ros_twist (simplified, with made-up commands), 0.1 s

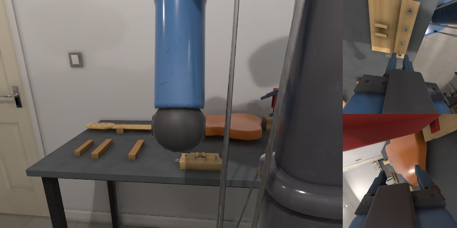R 596 -173 154, 30 82 -50, -18 -47 -87, 81. L 276 212 75, 0 0 -100, -100 1 0, 21. Base. Camera -389 195 391, 96 10 -27, 10 -100 -2

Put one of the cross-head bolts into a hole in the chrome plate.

right_twist: {linear: {x: 0.000, y: 0.000, z: 0.000}, angular: {x: 0.00, y: 0.00, z: 0.00}}
right_gripper: {position: 0.081}
left_twist: {linear: {x: 0.000, y: 0.000, z: -0.011}, angular: {x: 0.00, y: 0.00, z: 0.00}}
left_gripper: {position: 0.021}
cmd_vel: {linear: {x: 0.000, y: 0.000}, angular: {z: 0.00}}
